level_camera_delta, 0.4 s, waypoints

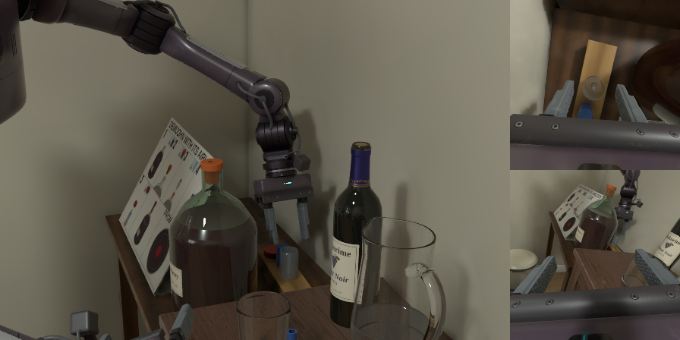R -144 490 793, 10 7 99, 91 -41 -7, 110. L 69 571 1277, 13 94 -31, -92 -1 -40, 58. Base. Camera 697, 0 32 95, 100 0 0

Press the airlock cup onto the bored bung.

R500500500500500500500 L500520499500500500500 B500500500
